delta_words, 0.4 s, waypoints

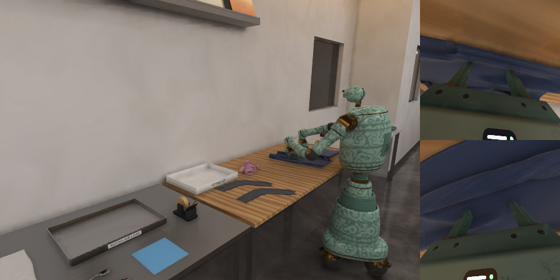R 812 677 2295, -10 98 -18, 88 0 -48, 84. L 723 680 2218, 31 88 36, -76 1 65, 76. Base. Camera 706, 0 22 98, 100 1 0

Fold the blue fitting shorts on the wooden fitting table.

L left 1 down 10 tipaway 0 B500500500
